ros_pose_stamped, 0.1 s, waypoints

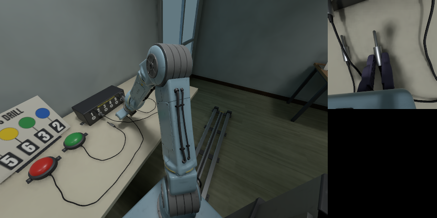R 566 -74 44, 58 14 -80, 24 -97 0, 13. Base. Camera 2 128 557, 56 -51 -65, -68 -73 0
pose: {position: {x: 0.5659, y: -0.0738, z: 0.0444}, orientation: {x: -0.942, y: -0.113, z: -0.314, w: 0.036}}
gripper: {position: 0.0129}
base: {forward: 0.0000, left: 0.0000, turn_left: 0.000}

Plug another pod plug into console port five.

pose: {position: {x: 0.6106, y: -0.1040, z: 0.0488}, orientation: {x: -0.942, y: -0.109, z: -0.314, w: 0.034}}
gripper: {position: 0.0000}
base: {forward: -0.0002, left: 0.0006, turn_left: 0.000}
